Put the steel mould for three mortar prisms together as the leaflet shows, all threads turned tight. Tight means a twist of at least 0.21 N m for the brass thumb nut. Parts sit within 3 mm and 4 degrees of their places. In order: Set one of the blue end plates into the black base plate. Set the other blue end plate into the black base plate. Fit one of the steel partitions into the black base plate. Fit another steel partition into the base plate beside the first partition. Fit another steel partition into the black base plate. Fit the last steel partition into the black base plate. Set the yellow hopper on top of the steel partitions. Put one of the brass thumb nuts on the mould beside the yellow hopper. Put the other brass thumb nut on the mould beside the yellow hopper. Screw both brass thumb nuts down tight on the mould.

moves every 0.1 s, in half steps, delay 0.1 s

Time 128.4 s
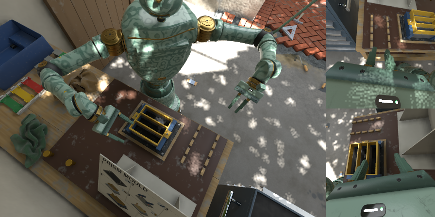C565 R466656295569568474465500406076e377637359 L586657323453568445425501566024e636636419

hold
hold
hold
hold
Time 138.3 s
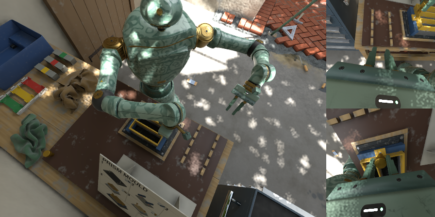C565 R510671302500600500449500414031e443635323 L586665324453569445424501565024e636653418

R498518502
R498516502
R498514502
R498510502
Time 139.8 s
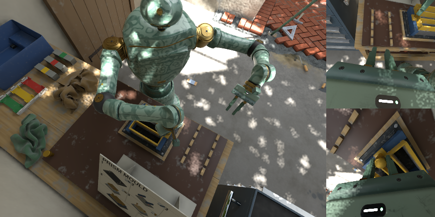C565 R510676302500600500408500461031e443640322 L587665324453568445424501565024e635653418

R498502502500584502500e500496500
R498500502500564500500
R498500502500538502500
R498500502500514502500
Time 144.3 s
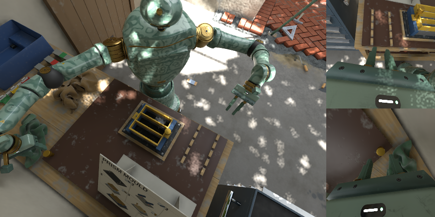C565 R364675278501600499413501452048e385632347 L586665324453569445424501565024e635653418

hold
hold
hold
hold
R500510500
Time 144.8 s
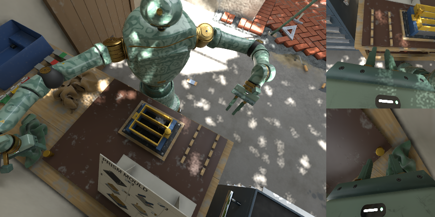C565 R364675278500600499413500451048e385632348 L586665324453569445424501565024e636653418

R502524498500500498500
R502542498
R500554500500500498500
R500554500
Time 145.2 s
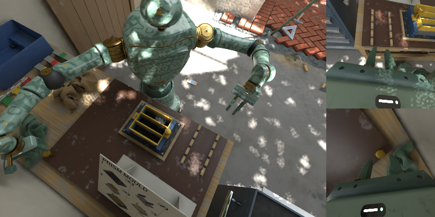C565 R365681278501600499413501451048e385634347 L586665324453569445424501565024e636653418

R500550502
R502538502
R500526502
hold
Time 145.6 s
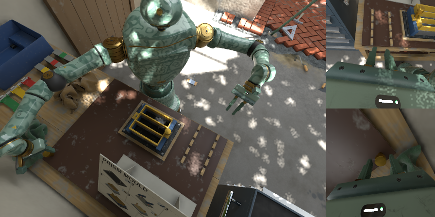C565 R365692278502600499413501451048e383639348 L586665324453569445424501565024e635653418

R500502500
hold
hold
R500498502500500500460 L500498502500500500524
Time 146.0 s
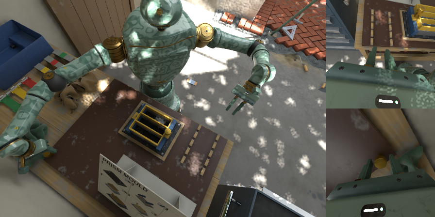C565 R365693278502600499413501451048e383640348 L586665324453569445424501565024e636653418

R500498502500500500460
R500498502500500500460
R500498500500500500490
R500496500500500500490 L498500500
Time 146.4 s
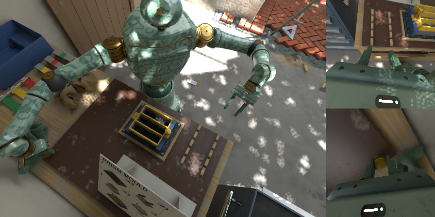C565 R365693278502600499413501451031e383640348 L586665324453569445424501565048e636653418

R500488502500500500490 L492500497502496500500
R502474504 L479498494506492500500
R517462509500498500500 L461498487512486497500
R534454517500494500500 L446498482518480497500
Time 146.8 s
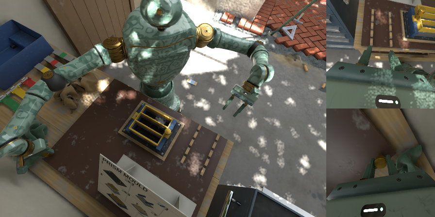C565 R365691278502600499413501451031e383638348 L584665323454570445422499563048e635653416

R560464527500490500500 L434496479520476496500
R581478537500488498500 L428496478522474496500
R590484543502486498500 L426498476524472494500
R592484545502486498500 L426498476524472494500
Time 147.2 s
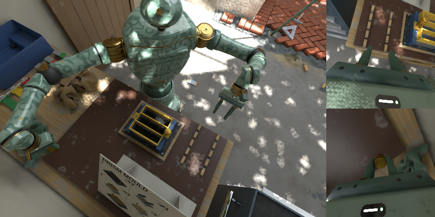C565 R377683283501600499416500446031e377637356 L570665318466579449413493548048e630651398

R594484544502486498500 L426496478524472496500
R592484543502486498500 L424496478524472496500
R590484543502488498500 L426498478522474496500
R592482543500486498500 L424498478522474496500
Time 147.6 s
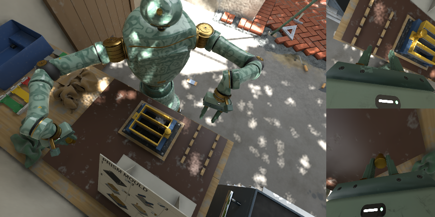C565 R397680293501600499422500437031e374637361 L554664313479589459404490526048e617644378

R594482544500486500500 L424496478524474496500
R594484544502486500500 L424496478524472494500
R592484543502486498500 L424496480522472494500
R592484543502486498500 L426496480522474496500
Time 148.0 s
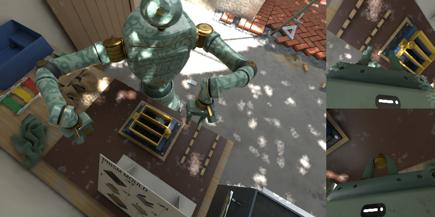C565 R417677302500600499429499430031e375637360 L537664307490596472401491504048e598636363

R594484544502486498500 L424494480522474496500
R592484543502486498500e529480463 L426496480522474496500
R592484543502486500500 L428496482522476496500
R592482543500486500500 L436496483518478497500
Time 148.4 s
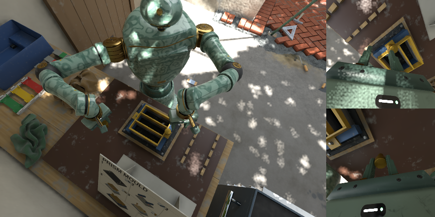C565 R436673311500600500437500422031e379634354 L521663303498599488402495482048e575629355

R594482544502486498500 L455496488512484497500
R592484543502486498500 L473498492508490499500
R588484541502488498500 L488498497
R577486536502490498500
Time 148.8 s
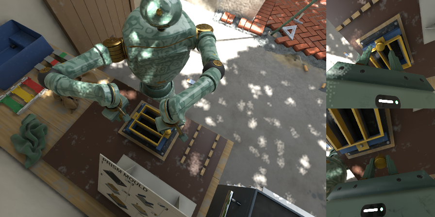C565 R456670320500600500445500416031e389630344 L510662300500600499405500469048e555625354

R554490528500492498500
R534494517500494500500
R517496509
hold
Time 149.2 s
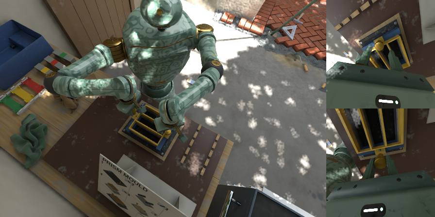C565 R468668326500600500451500413031e398628337 L510663300500600499405500469048e555625354

hold
hold
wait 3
R500508498 L502508504
R500520498498498498500 L505518508
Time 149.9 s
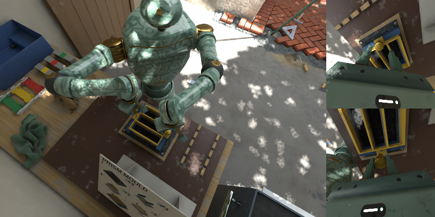C565 R469668326500600500451500413031e398628337 L510663300500600499405500469048e555625354

R502524498 L505526508
R502522500 L502532506502500500500
R500520500 L500536504
R500518500 L500536502
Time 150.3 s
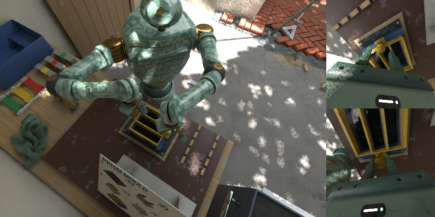C565 R469673326501600499452500413031e398631337 L511668301500600500405500469048e558629353

R500514502 L500530502
R500510502 L500522502
L500510502
hold
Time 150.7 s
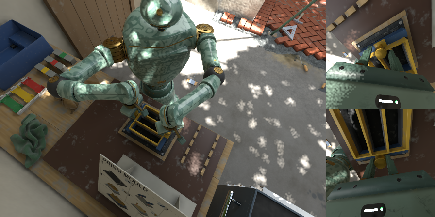C565 R469677326501600499452500413031e397632336 L511675301500600500405500469048e560634352

hold
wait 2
R500500500500524500500 L500500500500524500460e500504500
R500500500500550500500 L500500500500552500460
R500500500502572500500 L498500500500576500460
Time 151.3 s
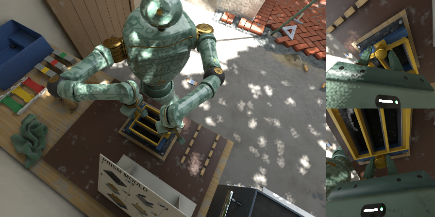C565 R469677326501600499445500416031e398633336 L511676301500600500403500476046e560634352

R500500500502588500500 L500498500498592500490
R500500500502592500500 L500498500498598500490
R500500500500594498500 L500498502500600500490
R500500500500596498500 L500498502500600500500
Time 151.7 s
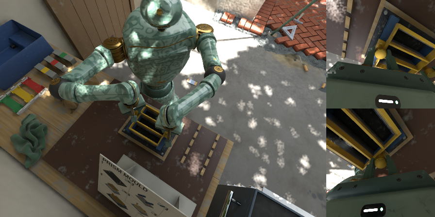C565 R469677326501600499407500463031e398635336 L511676301500600500408500539030e560632352

R500500500502594498500 L500498502500600500500e500494502
R500500500502592498500 L500498502500600500500
R500500500500592500500 L500498502500598500500
R500500500500596500500 L500498502500600500500
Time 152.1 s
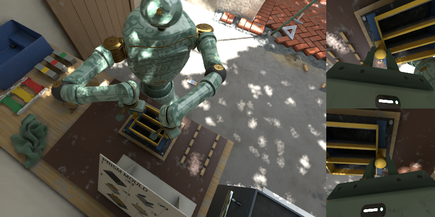C565 R469677326501600500406501533031e399639335 L511676301500600500461500592030e560630353

R500500500500594500500 L500498502500600500500
R500500500500594500500 L500498502500600500500
R500500500500594500500 L500498502500598500500
R500500500502594500500 L500498502500600500500e498494500
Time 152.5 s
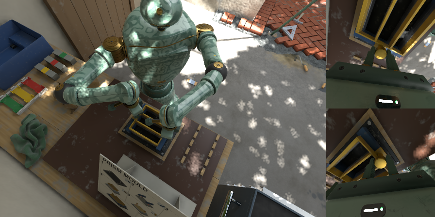C565 R469677326501600499451501587031e400643334 L511676301500600500535500594030e560627353

R500500500502592498500 L500498502500600500500
R500500500502594500500 L500498502500600500500
R498500500502592500500 L500498502500596500500
R500500500502580500500 L500498502500584500500
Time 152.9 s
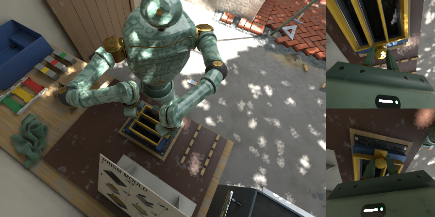C565 R469677326501600499520501598031e401647334 L511676301501600500590500544030e559626354

R500500500500560500500 L500498504500564500500
R500500500500534500500 L500498504500536502500
hold
hold
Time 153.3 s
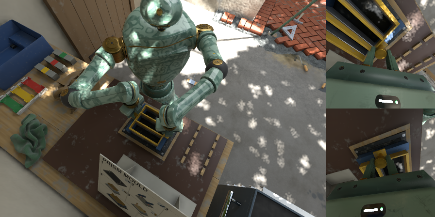C565 R469677326501600499562500579031e402649333 L511676301501600499600499497030e560624354

R500500500500472500510 L500498504502472500510
R500500500500442500509 L500498504502442500509e502512498
R500500500500418500500 L500498502500416500500
R500498500500402500500 L500500500500398500500
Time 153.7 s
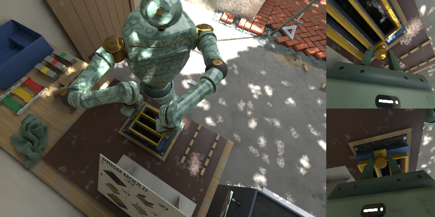C565 R469677325501600499545500589040e402648333 L511676301501600500598499517039e560625354

R498498502500394500500 L500498500500392500500
R500498502498394500500 L498498502500392500500
R500498502498394498500 L500498502500392500500
R500498502500394500500 L500500500500390500500
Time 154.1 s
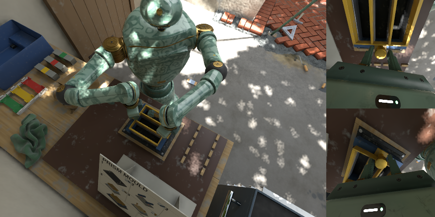C565 R469677325501600499469501595040e400643334 L511676301501600500557500582039e560627353

R500500502498396500500 L500498500500392500500
R500498500498394500500 L500498502500392500500e504514498
R500498502498394500500 L500498502500390500500
R500498502500396500500 L500500502500392498500
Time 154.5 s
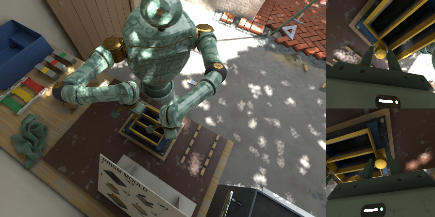C565 R469677325501600499410501543040e399639335 L511676301500600500477500597039e560629353

R500500500500394500500 L500500500500392498500
R500498500498394500500 L500500500500392500500
R500498502498394498500 L500498502500392500500e502518498
R500498502500394498500 L500498502500392498500
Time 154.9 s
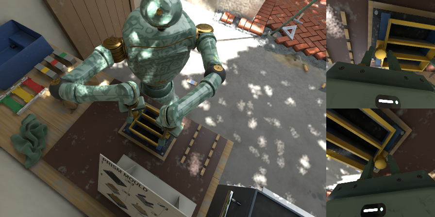C565 R469677325501600499406500465040e398635336 L511676301500600500413500549039e560631353

R498500502498394500500 L498498502500390498500
R500500500498394500500 L500498500500390500500
R500498502498394500500 L500498502500392500500
R500498502498396500500 L502500502500392500500
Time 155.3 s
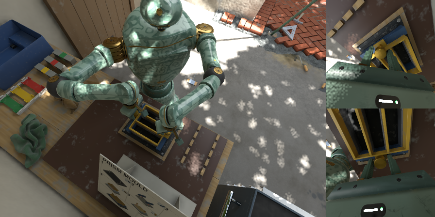C565 R469677325501600499461500408040e398632337 L510676301500600500405500469039e560634352

R500498502500394500500 L500500502500392500500
R500498500500394500500 L500500500500392500500e498502498
R500500500498394500500 L500500502502392498500
R500498502498394500500 L500498502500392498500e498496500
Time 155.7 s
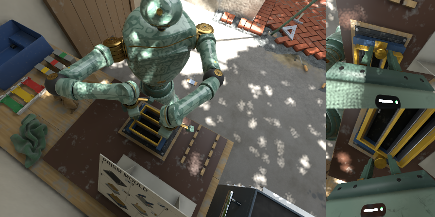C565 R469677325501600500539499408040e397629337 L511676301500600500458500409039e560636352

R500498502498394500500 L498498502500390500500
R500498500498394500500 L500498502500390500500e500500500
R500500500500394500500 L500500502500392500500
R500500502500398500500 L500498500500396500500
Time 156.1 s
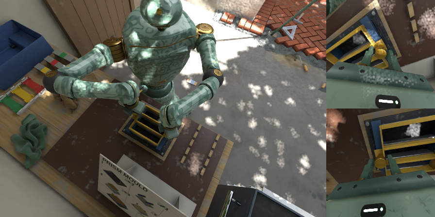C565 R469677325501600499593499465040e397626338 L511676301500600500539500408039e559636352

R500498502498412500500 L500498500500408500500
R500498502498432500500 L500498502500430500500
R500498502500462500500 L500500502500462500500
L500500502
